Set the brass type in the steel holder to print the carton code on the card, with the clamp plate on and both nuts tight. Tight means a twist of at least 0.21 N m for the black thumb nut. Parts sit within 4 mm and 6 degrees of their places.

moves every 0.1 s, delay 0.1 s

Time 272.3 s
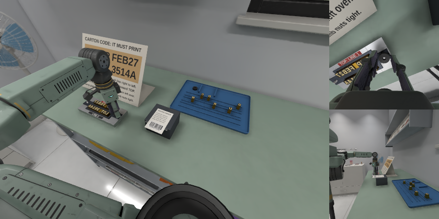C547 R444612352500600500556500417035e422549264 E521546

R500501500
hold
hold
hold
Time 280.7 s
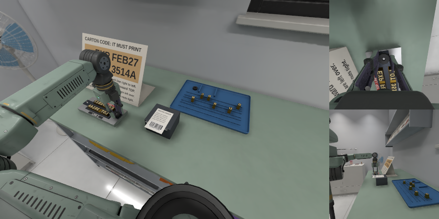C547 R444613352500600500433500425027e420557265 E521546

R500501500500561500500
R501501500500561500500
R501501500500560500500
R501501500500560500500e498514503
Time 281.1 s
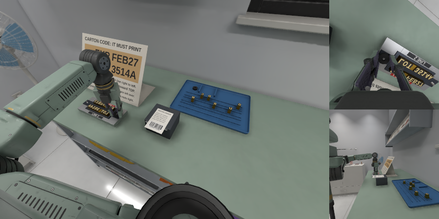C547 R443613352500600500400500504027e419562266 E521546

R501501500500560500500
R501501500500560500500
R501501500500560500500
R501501500500560500500e500498499
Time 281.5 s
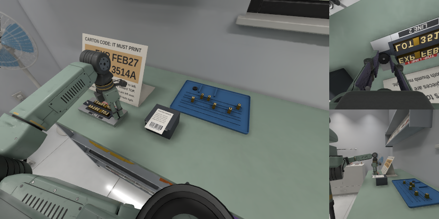C547 R444614353500600500438500579027e418567267 E521546

R501501500500560500500e501492499
R500501500500560500500
R500501500500561500500
R500501500500561500500
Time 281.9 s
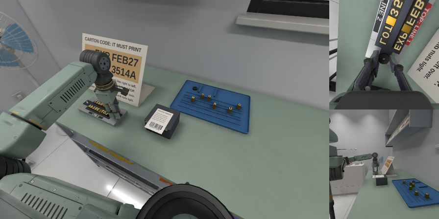C547 R444614353500600500520500598027e418566267 E521546

R500501500500561500500e500499499
R500501500500560500500e501491499
R500501500500558500500
R500501500500551500500
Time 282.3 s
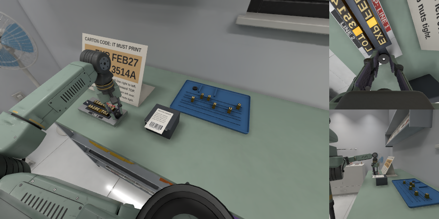C547 R444614353500600500588500548027e419566267 E521546

R500501500500538500500
R500501500500521500500
R500501500500508500500
hold
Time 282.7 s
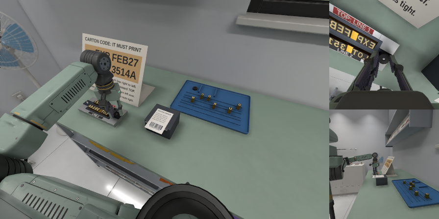C547 R444614353500600500600500504027e418567267 E521546

hold
R500501500500500500510
R500501500500500500508
hold
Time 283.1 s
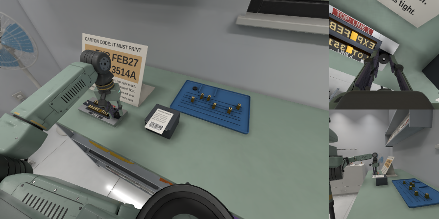C547 R444614352500600500600500503029e418567267 E521546

hold
R500499500
R500495500
R500491500500497500500
